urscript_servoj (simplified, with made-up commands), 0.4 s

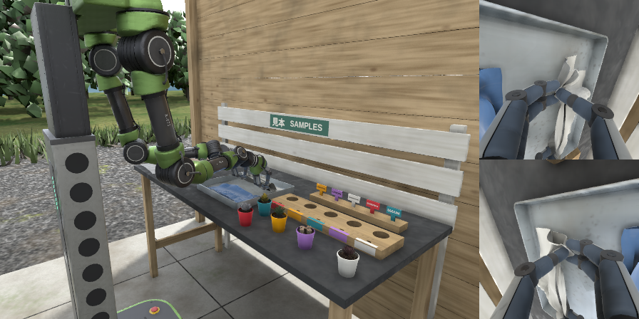R joints -18 7 86 -38 -27 -139, 661 -86 849, 51 1 -86, -86 -1 -51, 0, tips 0 6 141, 12 18 144, -12 16 145. L joints -19 6 87 -41 -29 -136, 654 85 849, 52 1 -86, 86 1 52, 0, tips 0 4 141, 12 -7 144, -12 -7 144. Torso joints 654. Base. Camera -246 -1122 1320, 57 78 -25, 81 -59 -1
right: servoj([-0.3174, 0.1169, 1.4975, -0.6676, -0.4799, -2.4278])
right: rq_move(255)
right: set_thumb([0.000, 0.006, 0.141])
right: set_index([0.012, 0.018, 0.144])
right: set_middle([-0.012, 0.016, 0.145])
left: servoj([-0.3337, 0.1017, 1.5155, -0.7206, -0.5055, -2.3713])
left: rq_move(255)
left: set_thumb([0.000, 0.004, 0.141])
left: set_index([0.012, -0.007, 0.144])
left: set_middle([-0.012, -0.007, 0.144])
set_torso([0.654])
set_base([0.000, 0.000, 0.0000])

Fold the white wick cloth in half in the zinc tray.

right: servoj([-0.3312, 0.0704, 1.5145, -0.7353, -0.4619, -2.3556])
right: set_thumb([0.000, 0.026, 0.126])
right: set_index([0.012, 0.002, 0.138])
right: set_middle([-0.012, -0.007, 0.135])
left: servoj([-0.3512, 0.0548, 1.5325, -0.7997, -0.4893, -2.2910])
left: set_thumb([0.000, -0.015, 0.129])
left: set_index([0.012, 0.010, 0.135])
left: set_middle([-0.012, 0.010, 0.135])
set_base([0.000, 0.000, -0.0003])
